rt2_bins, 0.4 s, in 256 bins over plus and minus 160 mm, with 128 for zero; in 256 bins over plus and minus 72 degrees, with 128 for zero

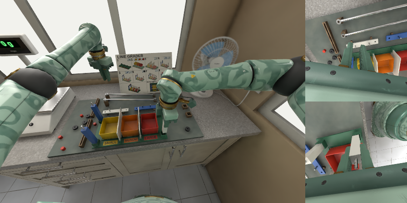R 397 -43 141, 0 0 -100, -98 -17 0, 19. L 625 288 223, 1 0 -100, -26 -97 0, 16. Base. Camera 128 4 532, 72 3 -69, 4 -100 0

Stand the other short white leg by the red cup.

0 126 130 124 128 128 128 254 128 128 128 128 128 128 218 128 128 128
